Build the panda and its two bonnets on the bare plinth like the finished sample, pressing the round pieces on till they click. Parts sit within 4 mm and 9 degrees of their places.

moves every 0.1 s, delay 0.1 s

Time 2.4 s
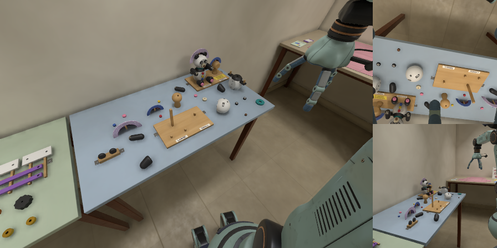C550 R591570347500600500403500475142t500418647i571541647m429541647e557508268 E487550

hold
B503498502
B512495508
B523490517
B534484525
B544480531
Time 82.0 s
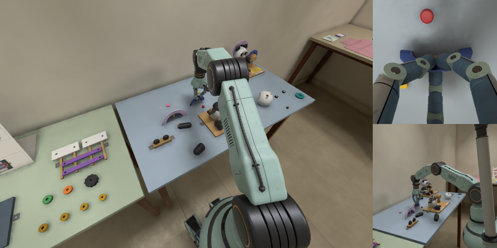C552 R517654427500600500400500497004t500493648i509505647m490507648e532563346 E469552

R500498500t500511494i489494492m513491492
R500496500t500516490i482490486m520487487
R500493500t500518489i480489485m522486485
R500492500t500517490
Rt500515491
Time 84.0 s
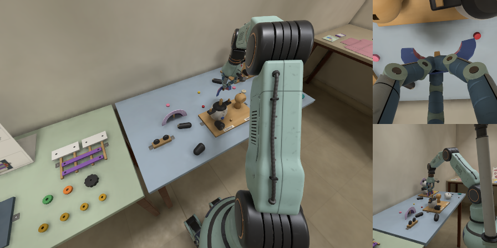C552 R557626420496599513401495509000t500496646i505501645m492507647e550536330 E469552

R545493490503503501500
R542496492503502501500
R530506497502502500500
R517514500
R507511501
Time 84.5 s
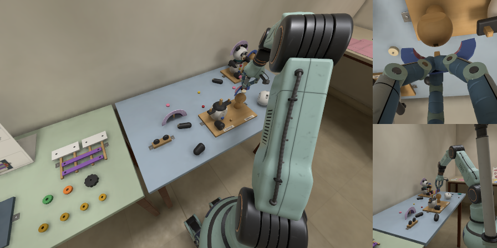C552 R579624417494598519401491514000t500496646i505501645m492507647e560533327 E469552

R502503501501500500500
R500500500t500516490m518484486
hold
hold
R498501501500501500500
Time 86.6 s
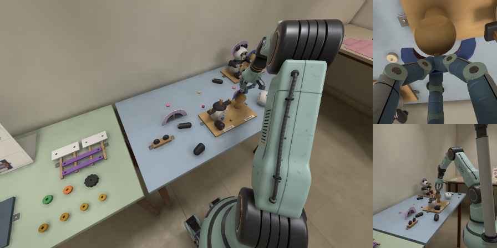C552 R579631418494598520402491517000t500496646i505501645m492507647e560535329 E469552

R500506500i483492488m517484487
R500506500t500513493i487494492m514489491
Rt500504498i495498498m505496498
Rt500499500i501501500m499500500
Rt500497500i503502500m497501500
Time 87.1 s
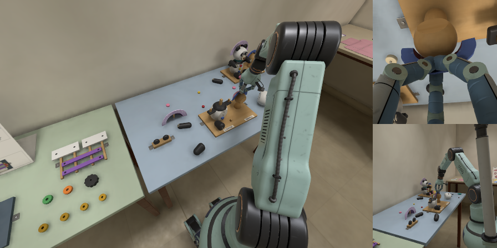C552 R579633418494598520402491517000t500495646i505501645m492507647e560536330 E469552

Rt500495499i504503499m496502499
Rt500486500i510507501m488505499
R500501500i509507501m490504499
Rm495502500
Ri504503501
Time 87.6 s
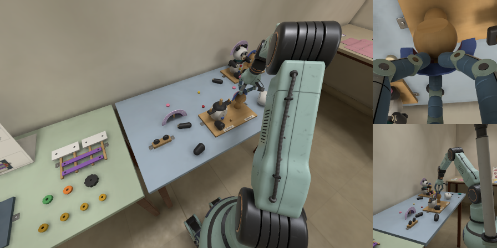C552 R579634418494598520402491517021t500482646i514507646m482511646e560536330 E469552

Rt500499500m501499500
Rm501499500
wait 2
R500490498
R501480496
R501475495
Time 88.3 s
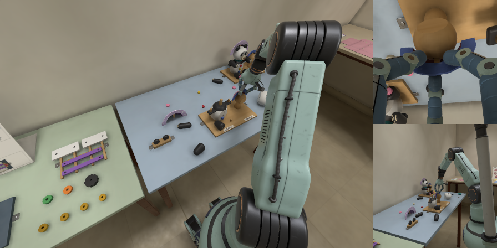C552 R579632417494598520402491517026t500479647i518510646m482511646e560535329 E469552

R501475495
R501478497
R501482499
R501489500
hold
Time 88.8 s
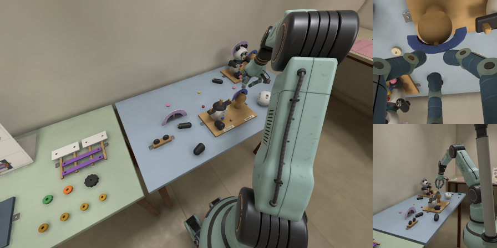C552 R579620416494598520402491517026t500479647i518510646m482511646e559530324 E469552

hold
hold
B501502499
B502508496
B503515493
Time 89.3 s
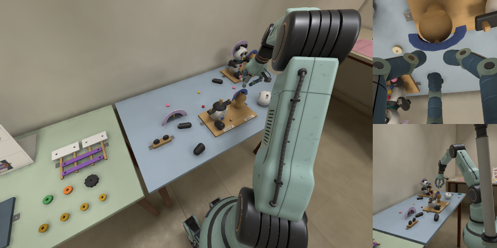C552 R579619415494598520402490517026t500479647i518510646m482511646e559530324 E469552

B504518492
B504514494
hold
hold
hold
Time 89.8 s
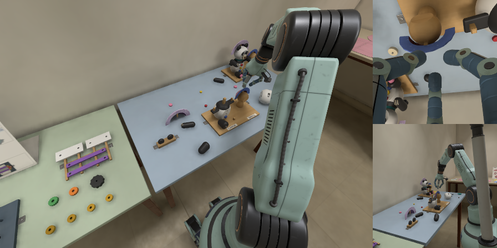C552 R580619416494598520402491517026t500479647i518510646m482511646e560530324 E469552

hold
hold
hold
hold
hold
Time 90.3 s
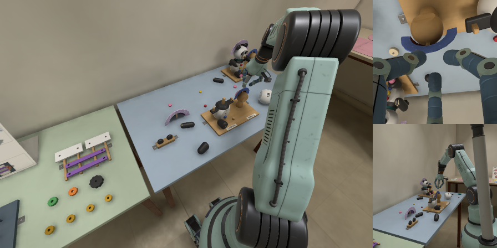C552 R579619416494598520402491517026t500479647i518510646m482511646e559530324 E469552

hold
R491505488499496500500
R482510475498492499500
R475512467497489499500
R471514462495486499500
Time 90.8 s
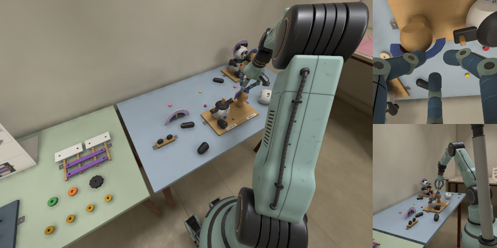C552 R574622408494598518401492509026t500479647i518510646m482511646e557527321 E469552

R470515460495485500500
R470515460495484500500t500494500i505503500m495503500
R470515459495483500500t500484500i513508500m487508500
R470515460495482501500
R470516460495482501500m491505500
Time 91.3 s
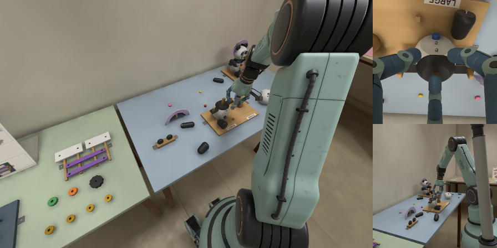C552 R558630385491599507402492480044t500469647i526514647m474515647e550520312 E469552

R470516460495482501500
R470516460495482502500i502501500
R470515460495482503500
R471515460495483503500
R471515461495484503500
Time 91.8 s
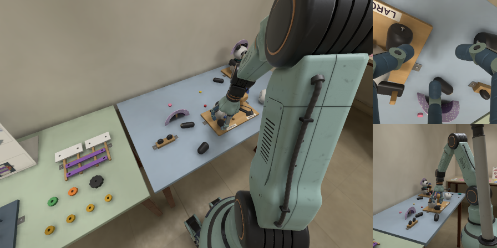C552 R542639362488599495415487449057t500464647i532518647m468518647e544516305 E469552

R471515462496486503500
R473514464497487503500
R478511469497490503500
R483509477498493502500
R490505488499496501500
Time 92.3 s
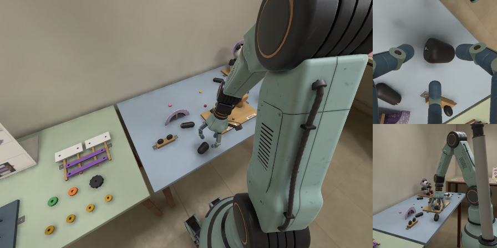C552 R529646342486598486430480431057t500464647i532518647m468518647e540514301 E469552

hold
hold
R501500500
R499502500
R494509501
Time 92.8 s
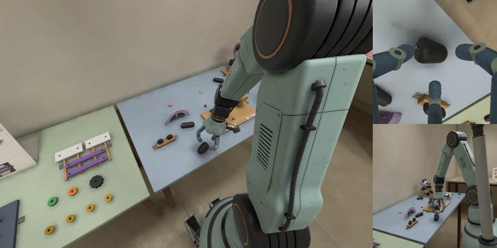C552 R528647340486598485432479430057t500464647i532518647m468518647e539514301 E469552

R489517502
R490524502500501500500
R494527501
R497523500
R500516500t500505500i496498500m504497500
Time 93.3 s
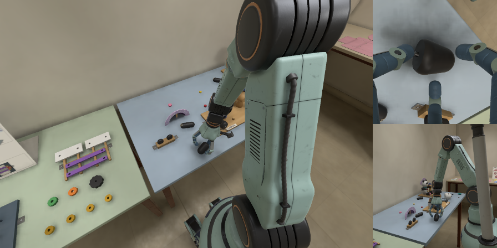C552 R523658341486598485431479430057t500464647i532518647m468518647e536519310 E469552

R500509500
R500503500t500505500i496498500m504498500
R500501500t500505500i496498500m504498500
Rt500505500i496498500m504498500
Rt500505500i496498500m504498500
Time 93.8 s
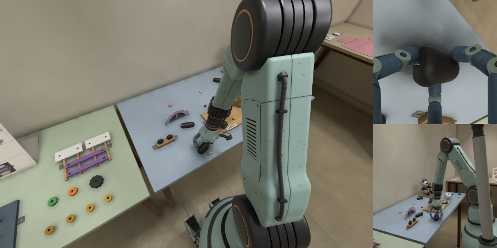C552 R523662341485598485431479430044t500471647i527515647m473515647e536522314 E469552

Rt500505500i496497500m504498500
Rt500502499i497498499m503498499
Rt500506498i492495497m508495497
Rt500509496i487493494m513492494
Rt500511496i486493494m514492494
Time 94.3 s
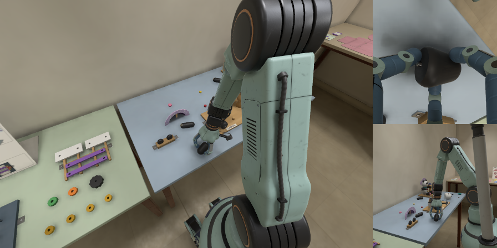C552 R523662341485598485431479430039t500474647i524514646m475514647e536522314 E469552

R500498500
R500496500
R500493500
R500492500
R500495500
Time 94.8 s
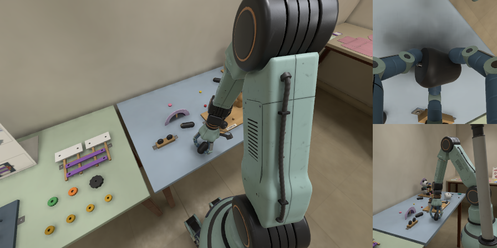C552 R523660341485598485431479430038t500475646i524514646m476514646e536521312 E469552

hold
hold
R503485503500503500500
R507471506500507500500
R514464512500514499500
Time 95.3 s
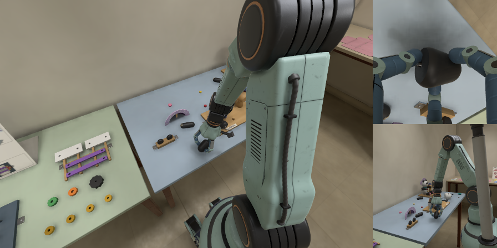C552 R524654342485598486429479433038t500475646i524514646m476514646e537519309 E469552

R520463518500522498500
R524465523500526497500
R527469525500528497500
R529476526500529498500
R530482528500529498500
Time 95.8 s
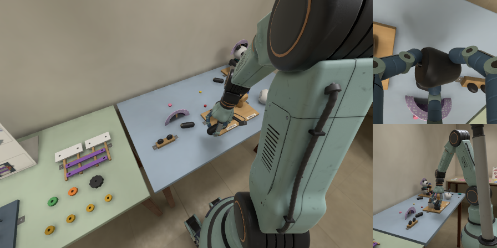C552 R536636354484598493406482471038t500475646i524514646m476514646e542512298 E469552

R531489529500529498500
R532494530501529499500
R532498530501529499500m515493494
R532500530501529499500
R533501530501529500500
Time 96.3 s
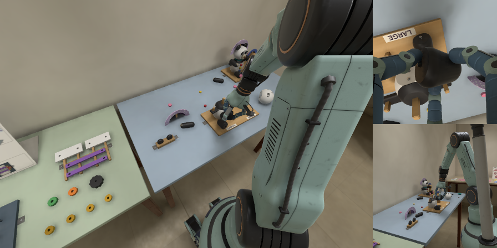C552 R553632371484599503404484525038t500475646i524514646m476514646e547514302 E469552

R533503530501529500500
R532510530502529500500
R529519527502529500500
R518531517502526501500
R505539507502522501500
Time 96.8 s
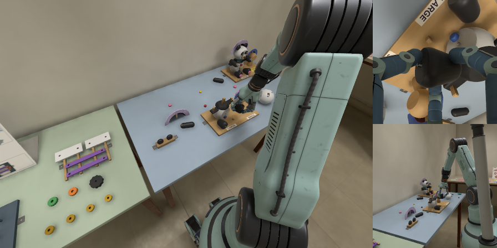C552 R569638387487598512432482571038t500475646i524514646m476514646e555521314 E469552

R499536503501516500500
R497528502501509500500
R498516501501504500500
Ri486494494
hold
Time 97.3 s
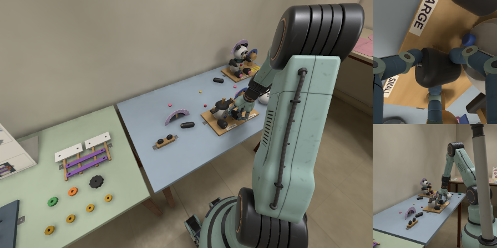C552 R569652388490598516448481583038t500475646i524514646m476514646e557528322 E469552

hold
R500502498
R500505497500501501500
R500506498
R500505500
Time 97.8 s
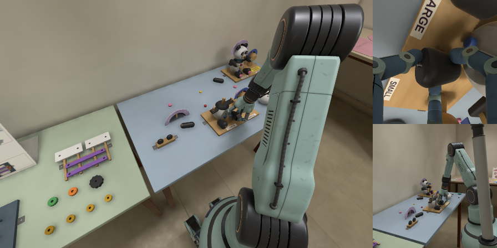C552 R569654388489598516449480584038t500475646i524514646m476514646e557528322 E469552

R500504500
R500504500
R500503500
R500503500
hold
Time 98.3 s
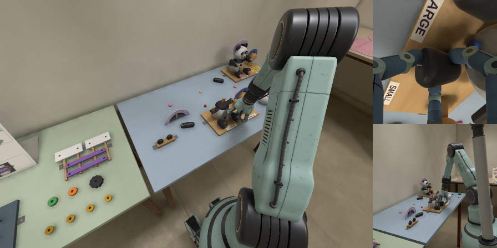C552 R570656388489598516449480584038t500475646i524514646m476514646e557529323 E469552

hold
hold
R499502500
R499505500
R500506499t500509496i486495495m515494494
R500505499t500507497i490496496m511495496
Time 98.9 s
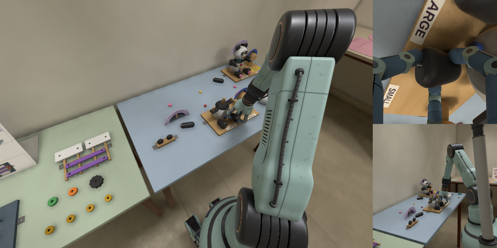C552 R569658388489598516449480584038t500475646i523514646m476514646e557530324 E469552

R500503500t500502499i496498499m504498499
Rt500498500i501500500m499500500
Rt500497500i503501500m498501500
Rt500496500i503502500m497502500
hold
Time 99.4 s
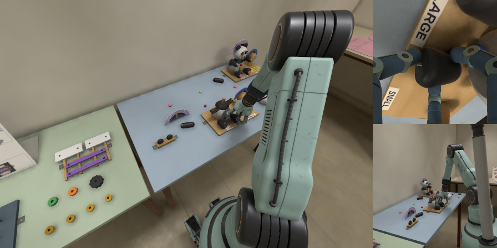C552 R569659388489598516449480584043t500472646i526515646m473515646e558531325 E469552

Ri501500500
R500500500t500498500i501500500
Rt500498500
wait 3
R501484497
R503467495500499499500t500504500i496498500m504498500
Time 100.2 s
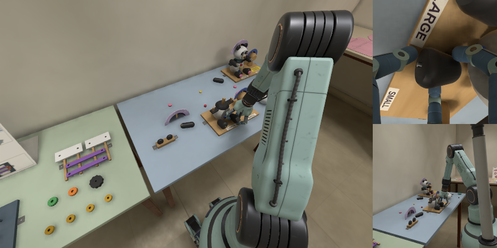C552 R569658387489598516449480584048t500468646i528516646m472516646e558531325 E469552

R504455494499493496500
R503451495496486493500i496498500m504498500
R500448500495479490500t500504500i496498500m504498500
R495449506494475488500i497498500m504498500
R486460518494474486500t500504500i497498500m504498500
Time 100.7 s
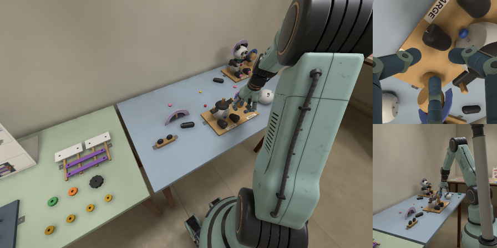C552 R571632386498599511428491569037t500474646i523513646m477514646e553520312 E469552

R478474530495474486500t500502500i497498499m504498499
R473487537496473485500i499499500m501499500
R470496539497473484500t500503499i496497498m504497498
R470500538498474484500t500499500i501500500m499500500
R471501537499474485500t500503500i496498499m504498499
